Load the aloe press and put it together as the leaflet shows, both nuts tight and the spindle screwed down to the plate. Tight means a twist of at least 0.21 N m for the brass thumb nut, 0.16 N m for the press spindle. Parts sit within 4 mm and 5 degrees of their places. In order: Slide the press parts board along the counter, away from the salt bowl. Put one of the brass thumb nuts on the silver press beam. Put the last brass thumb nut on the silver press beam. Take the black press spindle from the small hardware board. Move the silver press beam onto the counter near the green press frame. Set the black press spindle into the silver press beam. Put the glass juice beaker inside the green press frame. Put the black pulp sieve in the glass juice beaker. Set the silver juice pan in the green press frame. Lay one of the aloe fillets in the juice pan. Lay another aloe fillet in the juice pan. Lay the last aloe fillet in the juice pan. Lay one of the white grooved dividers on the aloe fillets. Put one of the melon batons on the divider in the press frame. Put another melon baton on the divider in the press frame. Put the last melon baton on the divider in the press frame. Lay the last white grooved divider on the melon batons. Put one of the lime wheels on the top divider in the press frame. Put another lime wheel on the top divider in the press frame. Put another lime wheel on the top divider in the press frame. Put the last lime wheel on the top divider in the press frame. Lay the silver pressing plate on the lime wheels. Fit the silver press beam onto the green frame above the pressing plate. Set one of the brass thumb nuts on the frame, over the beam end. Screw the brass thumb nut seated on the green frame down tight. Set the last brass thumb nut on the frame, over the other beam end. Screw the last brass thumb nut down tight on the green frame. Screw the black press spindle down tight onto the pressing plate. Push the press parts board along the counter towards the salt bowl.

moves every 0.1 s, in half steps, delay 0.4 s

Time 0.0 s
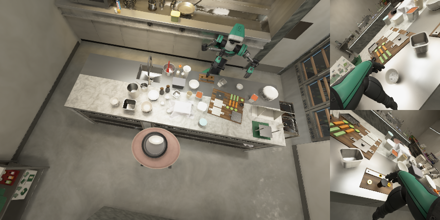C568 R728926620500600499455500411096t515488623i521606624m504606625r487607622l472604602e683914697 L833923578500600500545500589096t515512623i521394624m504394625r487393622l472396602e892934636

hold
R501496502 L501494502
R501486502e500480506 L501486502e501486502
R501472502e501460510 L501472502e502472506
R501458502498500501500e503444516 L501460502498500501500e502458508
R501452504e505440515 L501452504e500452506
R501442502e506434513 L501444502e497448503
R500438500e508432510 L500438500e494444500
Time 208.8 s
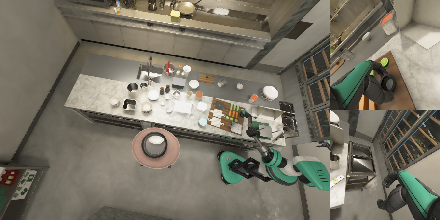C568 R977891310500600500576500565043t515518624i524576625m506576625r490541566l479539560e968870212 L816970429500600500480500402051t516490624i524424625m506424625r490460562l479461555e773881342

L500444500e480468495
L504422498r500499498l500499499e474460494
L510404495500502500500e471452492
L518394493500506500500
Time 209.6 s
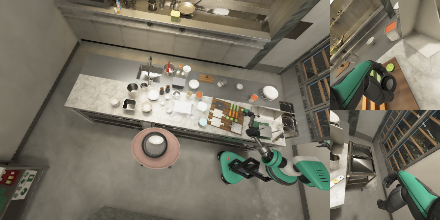C568 R977891310500600500576500565043t515518624i524576625m506576625r490541566l479539560e968869212 L818953429500600500479500402051t515490624i524424625m506425625r490458556l478459551e768873341

L527388490498510500500
L529388490500512500500
L535396486500514500500
L551404479500518500500
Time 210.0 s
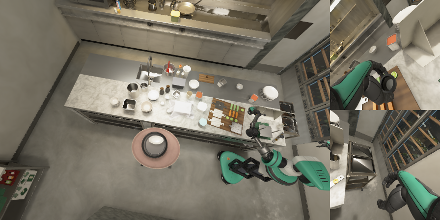C568 R977891310500600500576500565043t515518624i524576625m506576625r490541566l479539560e968870212 L823931427500600500472501404051t515490624i524424625m506425625r490457556l478458551e763866339

L570424470498526500500
L588452462498536500500e531478510
L599478454500542500500e533484512
L603490449500544500500
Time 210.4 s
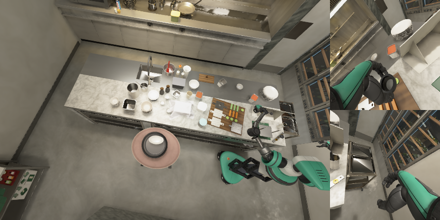C568 R977891310500600500576500565043t515518624i524576625m506576625r490541566l479539560e968870212 L829909424500600501464501407051t515490624i524424625m506425625r490457555l478458551e763859338

L603494447500544500500
L599494446500544500500
L597494442500544500500
L596494440498544500500e549498513
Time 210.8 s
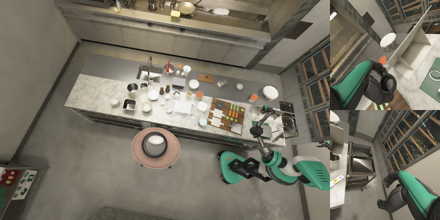C568 R977891310500600500576500565043t515518624i524576625m506576625r490541566l479539560e968869212 L844900417500600500445500417051t515490624i524424625m506425625r490457555l478458551e769855340

L594504440498544500500e551498511
L587514442500542498500
L565540456500534498500
L534568474
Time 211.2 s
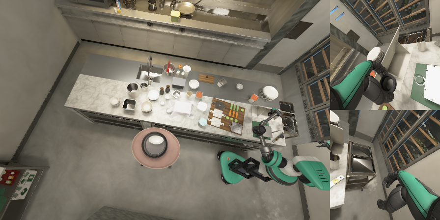C568 R977891310500600500576500565043t515518624i524576625m506576625r490541566l479539560e968869212 L867899405499600501420500440051t515490624i524424625m506425625r490457555l478458551e777856343

L509588491
L498596498e498536504
L498594500e504530504
L500594500
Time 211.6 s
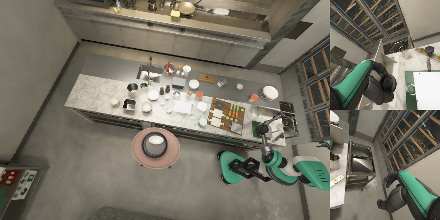C568 R978891309500600500576500565043t515518624i524576625m506576625r490541566l479539560e968869212 L882902395500600501408500462051t515490624i524424625m506424625r490457555l478458551e786857345

L500596498
L500594498
L500592500
L498588500e516536501
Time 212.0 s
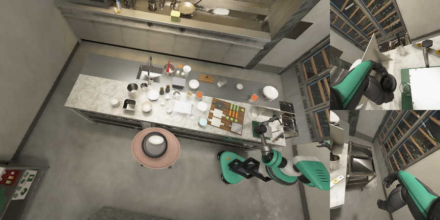C568 R977891310500600500576500565043t515518624i524576625m506576625r490541566l479539560e968869212 L883923394500600500407500464051t515490624i524424625m506425625r490457555l478458551e787864346

L498576498500502500500e514530499
L500556500
L500536500
L500514500
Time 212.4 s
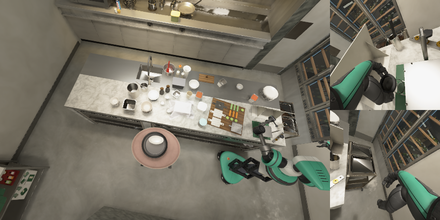C568 R977891310500600500576500565043t515518624i524576625m506576625r490541566l479539560e968870212 L883942394500600500407500463051t515490624i524424625m506425625r490457555l478458551e789872347

hold
hold
hold
hold
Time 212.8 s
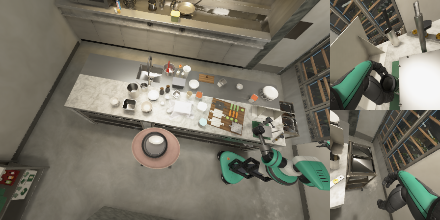C568 R977891310500600500576500565043t515518624i524576625m506576625r490541566l479539560e968870212 L883952394500600500407500464051t515490624i524424625m506425625r490457556l478458551e792878346

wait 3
L500498500
hold
hold
L506512500
L510526499498500500500
L508534499
L504530500t501488499i499506499m500506499
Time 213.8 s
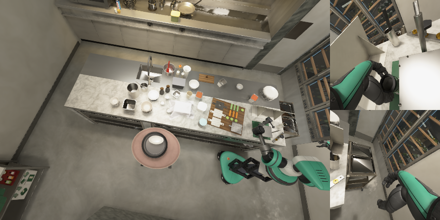C568 R977891310500600500576500565043t515518624i524576625m506576625r490541566l479539560e968870212 L883953394500600500407500464051t515490624i524424625m506425625r490457555l478458551e792878346

L500518500t500496500i500502500m500502500
Lt500501500i500499500m500499500
Lt500501500i500498500m500499500
Lt500501500i500498500m500498500
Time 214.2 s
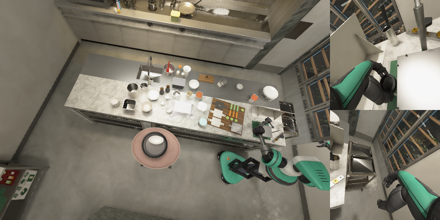C568 R977891310500600500576500565043t515518624i524576625m506576625r490541566l479539560e968870212 L884957394500600499407500464051t515490624i524424625m506425625r490457555l478458551e794880346

Lt500502500i500498500m500498500
Lt500505500i500493500m500493500r500501501l500501501
Lt500507500i500489500m500489500r500501502l501503503
Lt500503500r500502506l501503504
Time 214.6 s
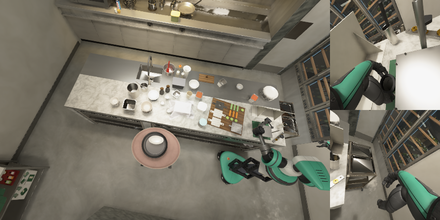C568 R977891310500600500576500565043t515518624i524576625m506576625r490541566l479539560e968870212 L884959394500600499407500464055t515492624i524422625m506423626r490457555l478458551e795882346

Lt500499500r500501504l501501505
Li499499500r500501507
Lr500501505l500500502
Lr500501503l500500502
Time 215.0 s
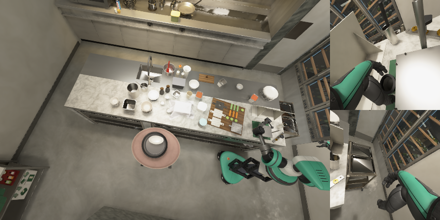C568 R977891310500600500576500565043t515518624i524576625m506576625r490541566l479539560e968870212 L884959394500600499407500464069t515498624i524413626m506414626r490458557l478460553e795882346

Lr500500502
Ll500500502
hold
L500490500l501500501
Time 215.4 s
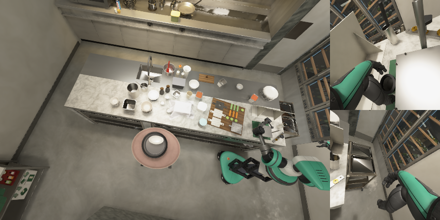C568 R977891310500600500576500565043t515518624i524576625m506576625r490541566l479539560e968870212 L884959394500600499407500464070t515496624i523411625m506411626r490460565l478461557e795882346

L500474500
L500452500
L500432500e488462505
L502414500e488452505
L500402500
L500398500
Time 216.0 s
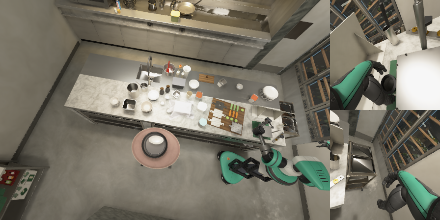C568 R977891310500600500576500565043t515518624i524576625m506576625r490541566l479539560e968870212 L884957395500600499407500464070t515496624i523411625m506411626r490459566l479461559e794881346

L500394500
L500396500
L500396500e498452498
L500402500e498454496
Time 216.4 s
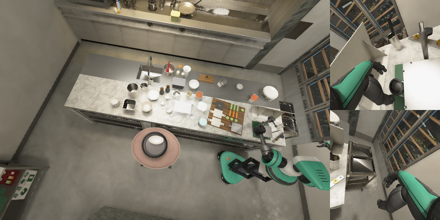C568 R977891310500600500576500565043t515518624i524576625m506576625r490541566l479539560e968870212 L884941394500600500407500464070t515496624i523411626m506411626r490459566l479461559e791872347

L500412500
L500430500
L500448502
L500468502
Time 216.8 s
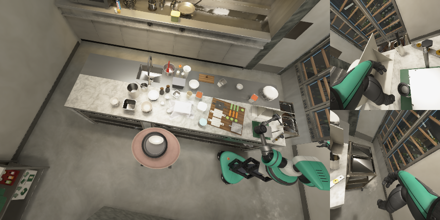C568 R977891310500600500576500565043t515518624i524576625m506576625r490541566l479539560e968870212 L884920394500600499407500464070t515496624i523411626m506411626r490459566l479461559e789864346

L500486500
hold
hold
hold
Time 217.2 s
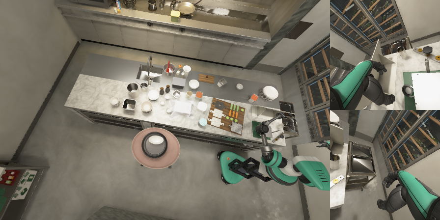C568 R977891309500600500576500565043t515518624i524576625m506576625r490541566l479539560e968869212 L884907394500600499407500464070t515496624i523411626m506411626r490459566l479461559e789858346

Lt500502500i499497500m500505499
L500500500500498500500t500507500i497492500m499523490
Lt500512500i494488500m499537472
Lt500513499i494488498m500536460
Lt500509499i495493498m501520463
Lm501507482
